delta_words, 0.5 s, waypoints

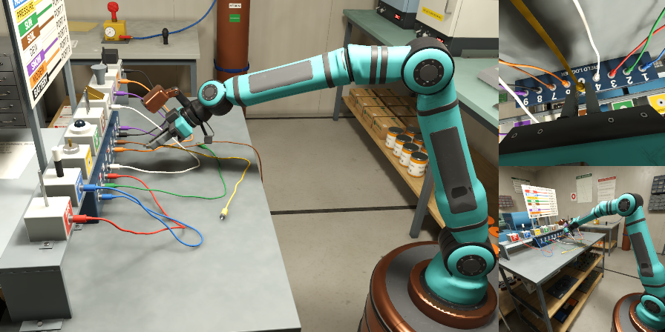R -249 618 1161, -79 60 -14, 16 -1 -99, 13. Base. Camera 1521, 2 51 86, 100 -4 0

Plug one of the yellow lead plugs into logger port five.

R left 82 down 39 near 5 cw 2 close 13 B500500500
